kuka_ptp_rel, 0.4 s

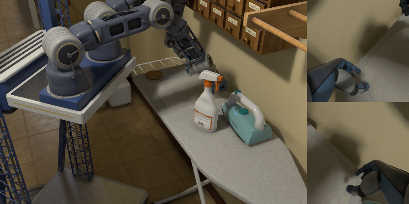R joints -52 76 -7 71 135 8 -120, 642 380 923, -8 9 -99, 75 66 0, 20, tips 12 17 104, 12 62 105, 5 37 62, -8 34 56. L joints 52 68 -15 111 141 44 -149, 473 544 913, 8 -9 -99, -74 -67 0, 19, tips 13 -17 104, 13 -62 106, 5 -36 63, -9 -34 55. Torso joints 768. Camera 889 -1002 1825, -31 76 -57, 93 37 -2

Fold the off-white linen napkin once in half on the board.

R: PTP_REL {A1 0.09, A2 -0.90, A3 0.13, A4 0.71, A5 -0.68, A6 -0.14, A7 0.47}
R: GRIP(19.8)
L: PTP_REL {A1 0.05, A2 -1.22, A3 -0.19, A4 0.70, A5 -0.76, A6 -0.29, A7 0.48}
L: GRIP(19.6)
SET_torso({t1 -5.8})
